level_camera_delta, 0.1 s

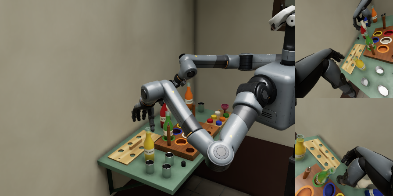R 67 729 1528, -2 100 1, -93 -2 36, 44, tips 17 17 123, 26 77 125, 6 78 124, -13 40 65. L -41 692 1259, 0 100 -1, 43 0 -90, 96, tips 17 13 122, 29 -106 123, 6 -107 125, -18 -107 121. Base. Camera 960, -2 41 91, 100 5 0

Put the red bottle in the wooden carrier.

R498487553499505499501t500500500i500500500m500500500r500500501 L500500501500500500500 B500500500
